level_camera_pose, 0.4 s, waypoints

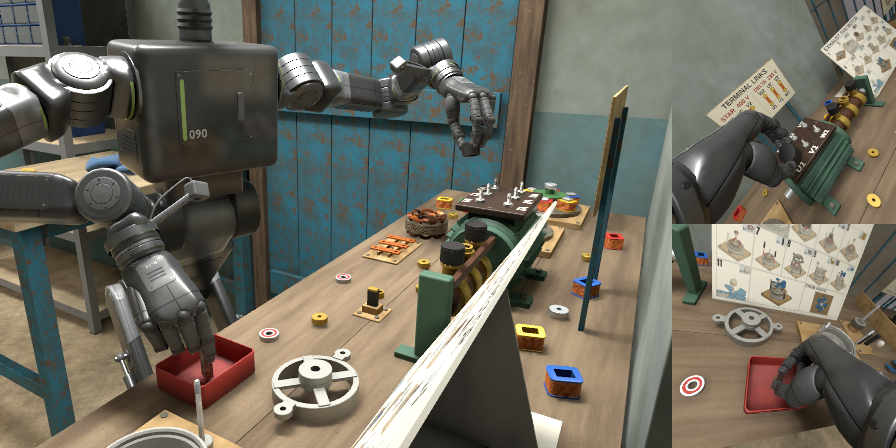R -167 365 580, 22 96 15, 55 0 -83, 3, tips 16 34 124, 17 59 125, 7 45 63, -10 42 56, -22 42 51. L 254 163 981, 11 94 -32, -46 34 82, 25, tips 15 -27 124, 24 -66 125, 7 -67 125, -10 -43 56, -22 -42 51. Camera 414, 0 32 95, 100 -1 0
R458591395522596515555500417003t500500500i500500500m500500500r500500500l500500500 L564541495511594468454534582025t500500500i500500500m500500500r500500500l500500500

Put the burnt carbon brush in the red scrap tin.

R458591395522596515555500417006t500499500i500501500r500499501l501499501 L564541495511594468454533582010t502481494i498509497m499508498
